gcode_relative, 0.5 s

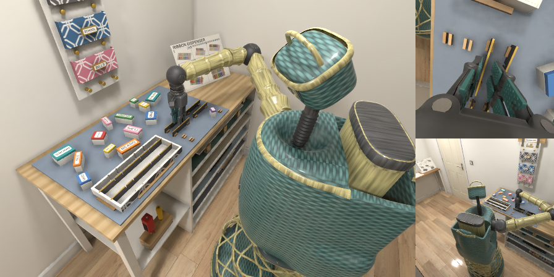R 560 -286 88, 0 1 -100, 97 -26 0, 20. Base. Camera 195 574 768, 18 -73 -66, -96 -27 3

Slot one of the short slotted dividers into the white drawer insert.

G91 G1 X-1.4 Y-8.3 Z-0.7
